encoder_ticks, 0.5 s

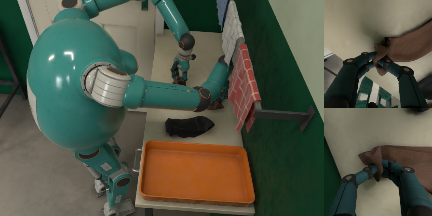R joints 71 25 -53 56 -117 87 68, 569 -116 799, 0 0 -100, -88 48 0, 2, tips 0 -8 142, 12 11 145, -12 12 145. L joints 111 29 -115 90 -72 59 -7, 439 45 855, -2 11 -99, 16 -98 -11, 0, tips 0 7 142, 12 -8 145, -12 -8 145. Torso joints 481. Base. Camera -131 -856 1760, 33 61 -72, 90 -44 4
2850,2330,1440,2683,712,3039,2822,2,0,-8,142,12,11,145,-12,12,145,3307,2375,745,3072,1225,2715,1965,0,0,7,142,12,-8,145,-12,-8,145,481,0,0,2048

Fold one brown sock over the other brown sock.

2850,2330,1440,2682,712,3038,2821,0,0,7,135,12,-2,140,-12,-2,139,3302,2318,753,3008,1240,2749,1961,0,0,-8,134,12,5,139,-12,4,140,481,0,0,2048
